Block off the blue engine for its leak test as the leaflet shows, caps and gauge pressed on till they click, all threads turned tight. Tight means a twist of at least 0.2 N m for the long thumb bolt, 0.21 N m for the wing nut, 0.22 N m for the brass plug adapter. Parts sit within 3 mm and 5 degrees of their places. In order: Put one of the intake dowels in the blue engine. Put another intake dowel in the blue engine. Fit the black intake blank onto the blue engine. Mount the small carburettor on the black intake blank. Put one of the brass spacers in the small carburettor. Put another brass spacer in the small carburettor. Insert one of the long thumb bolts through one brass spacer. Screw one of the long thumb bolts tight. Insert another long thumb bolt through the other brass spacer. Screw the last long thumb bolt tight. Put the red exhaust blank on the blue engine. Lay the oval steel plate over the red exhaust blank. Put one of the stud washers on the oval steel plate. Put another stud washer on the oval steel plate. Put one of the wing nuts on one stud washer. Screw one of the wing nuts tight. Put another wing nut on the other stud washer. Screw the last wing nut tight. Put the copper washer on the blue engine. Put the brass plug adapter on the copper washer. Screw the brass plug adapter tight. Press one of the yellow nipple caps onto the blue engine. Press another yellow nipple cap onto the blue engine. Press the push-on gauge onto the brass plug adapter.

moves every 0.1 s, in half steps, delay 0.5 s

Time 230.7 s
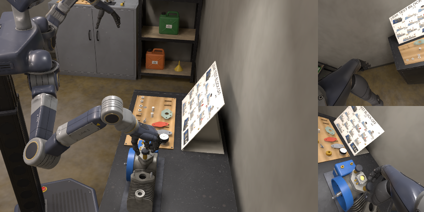C533 R494674449501600500591499541037t515521625i524572626m506573625r490541566l479539559e409669433 L434630647500600500405500467096t515512623i521394624m504394625r487393622l472396602e356626673

Rt500500499i500494500m500499500
Rt501507498i499497499m500497499
Rt502521494i498493497m500492497r500500497l500500498
Rt503528491i498490496m499489495
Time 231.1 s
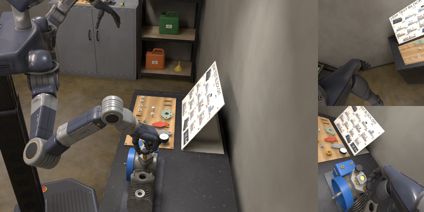C533 R494675449501600500591499541024t515527625i524566626m506567625r490541566l479539559e409669433 L434630647500600500405500467096t515512623i521394624m504394625r487393622l472396602e356626673

Rt503526491r500500497l501500497
Ri498489496r500500497l501501497
Rm500489495r500500497
Rt503526491i498488496m500488495r500500497l500501498
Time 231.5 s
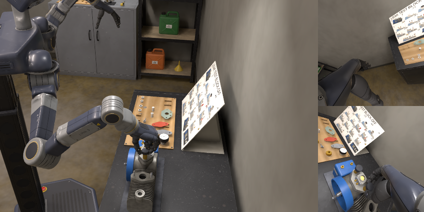C533 R495675449501600500591499541020t515528625i524561626m506564626r490541566l479539559e410669433 L434630647500600500405500467096t515512623i521394624m504394625r487393622l472396602e356626673

Rt503529489i497487495m500487494r500500497l500500498
R500498500500502500500t503532486i497485494m500485493l500500498
R500498500500526500500t504533486r500501497l500501498
R498498500500554500500l500501498e487504499
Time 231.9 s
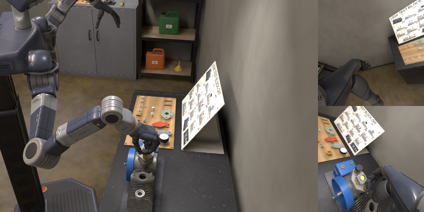C533 R494675449501600500591499541017t515531625i524561625m506564625r490540563l479539556e409669433 L434630647500600500405500467096t515512623i521394624m504394625r487393622l472396602e356626673

R498498498500570500500r500501498
R500498498500574500500
R499498496500552498500t511532486m498482492r500501499l500501499
R499496494500522498500t515532487i497489496
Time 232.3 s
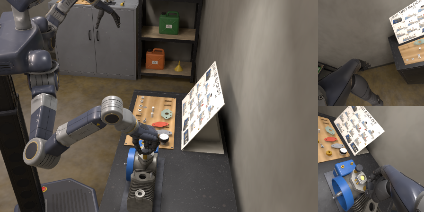C533 R494675449500600500592500540017t515530625i524561625m506564625r490540559l479540553e409669433 L434630647500600500405500467096t515512623i521394624m504394625r487393622l472396602e356626673

Rt516533486m497481491r500501499
hold
R497500497500500500500
hold
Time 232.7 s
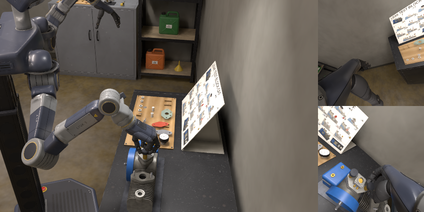C533 R494675450500600500600500496016t507532624i524558624m508566625r490541557l478541551e408670433 L434630647500600500406500467096t515512623i521394624m504394625r487393622l472396602e356626673

Rt515532486
hold
R498500498500500500500
Rt502526489i498490496m500479491
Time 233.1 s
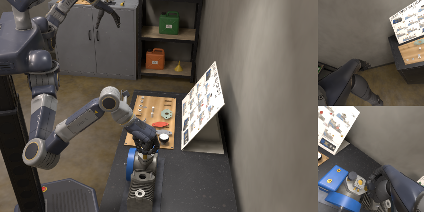C533 R494675450501600500599499487015t509532624i523557625m506566625r490542556l478542551e408670433 L434630647500600500406500467096t515512623i521394624m504394625r487393622l472396602e356626673

Rt495515493i499488495m501485494
Rm501486494
Rt495514492i498487495m500485494
R489498496t495514491
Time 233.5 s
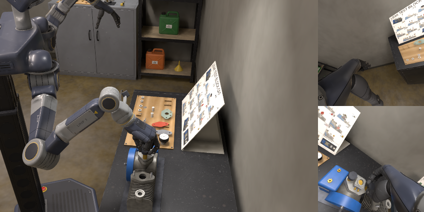C533 R495675450501600501599499488009t520537623i523556624m505566625r490542556l478542551e408670434 L434630647500600500405500467096t515512623i521394624m504394625r487393622l472396602e356626673

Rt496514491i497488495
Rt495508494i498491497m500487494r500500501l501499501
Rt492492501i500503500m501497498r500498503l501498503
Rt491475504i501515502m501507500r500498506l501497505
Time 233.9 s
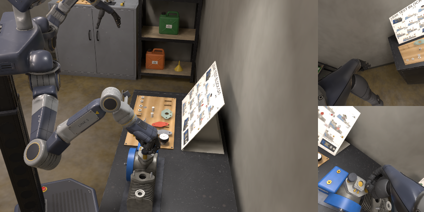C533 R496675450501600501599499488000t525549619i524557624m506562625r490542556l478542551e409671434 L434630647500600500405500467096t515512623i521394624m504394625r487393622l472396602e356626673

Rt491471505i502518502m500510500l501498507
Rt489469505i501513501m500510500l500499506
Rt494483502r500500502
Rt499497501m500502501r500500502
Rt501503501i500499500m500499501r500500502
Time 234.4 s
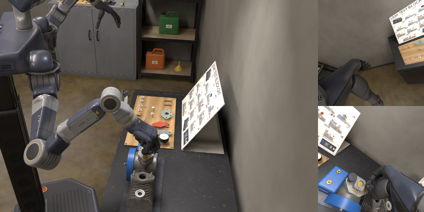C533 R496675450501600501599499488000t524548618i522557624m506562625r490542557l479541552e409671434 L434630647500600500405500467096t515512623i521394624m504394625r487393622l472396602e356626673

Rt501505500r500500502
Rm500499500r500500502
hold
Rt500502500i500499499
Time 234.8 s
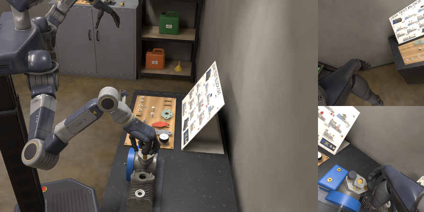C533 R494675449501600501599499487043t514516623i524574626m506573625r490540562l479539559e408670433 L433629647500600500405500467096t515512623i521394624m504394625r487393622l472396602e356626673

Rt500501501
hold
hold
R498498498498484500500
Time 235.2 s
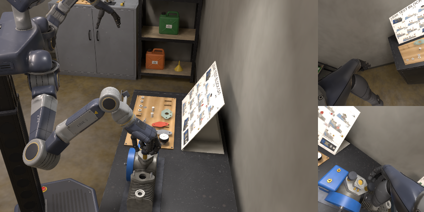C533 R494675450501600501599499488038t515520624i524573626m506572626r490540565l478539559e408670434 L434630647500600500405500467096t515512623i521394624m504394625r487393622l472396602e357626673

R498498492498454500500
R498496492500434500500
R499498496500428500500
R498498498500446498500e509488496
